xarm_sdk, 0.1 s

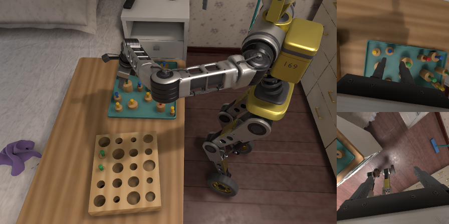R 380 -270 250, 0 0 -100, 0 -100 0, 110. L 546 300 120, 29 11 -95, 35 -94 0, 36. Base. Camera 13 878 923, 28 -53 -80, -89 -46 -1
right.set_servo_cartesian([379.5, -269.7, 249.6, 180.0, 0.0, -0.1])
right.set_gripper_position(850)
left.set_servo_cartesian([546.3, 300.1, 120.1, -179.8, -18.1, 20.7])
left.set_gripper_position(281)
base.move(0.0, 0.0, 0.0)

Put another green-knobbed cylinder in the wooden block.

right.set_servo_cartesian([379.4, -269.8, 249.6, 180.0, 0.0, -0.1])
left.set_servo_cartesian([562.7, 258.6, 115.1, -180.0, -18.2, 16.0])
base.move(0.0, 0.1, 0.0)
